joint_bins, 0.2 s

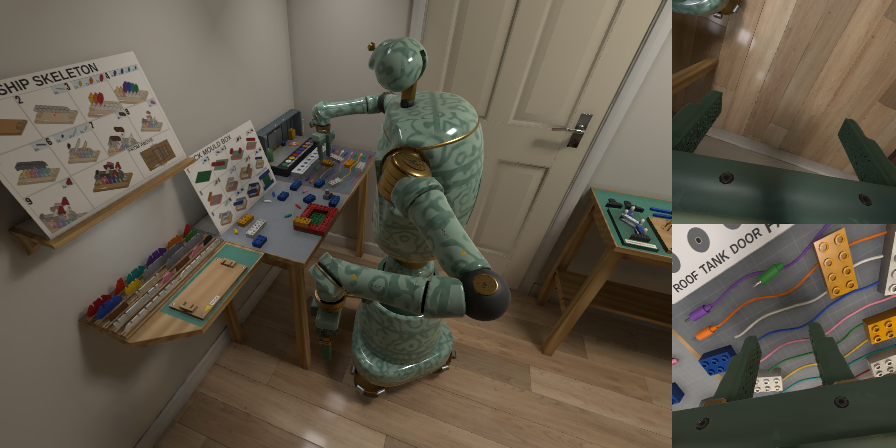R joints 46 76 -44 98 112 -103 -103, 427 -475 91, -3 2 -100, -46 -89 0, 46. L joints -62 54 56 135 101 -101 44, 215 470 84, 0 -1 -100, 0 100 -1, 110. Torso joints 280. Base. Camera 121 941 792, 14 -78 -61, -98 -18 0

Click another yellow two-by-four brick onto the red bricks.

118 133 135 102 122 146 67 107 128 128 128 128 128 128 128 255 128 128 128 128
